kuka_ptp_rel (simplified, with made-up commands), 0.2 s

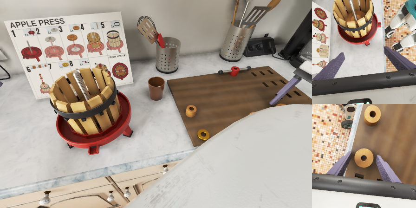R joints 87 128 -93 90 106 -90 -111, 121 -630 42, 7 26 -96, 95 -30 -1, 80. L joints 102 33 -85 65 -57 95 -69, 530 130 219, -15 -48 -86, -96 29 0, 128. Torso joints 384. Base. Head -37 48. Camera 133 -47 453, 54 -40 -74, -60 -80 0

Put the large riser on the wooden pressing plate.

R: PTP_REL {A1 0.00, A2 -0.02, A3 -0.17, A4 -0.01, A5 0.00, A6 0.13, A7 -0.06}
R: GRIP(39.8)
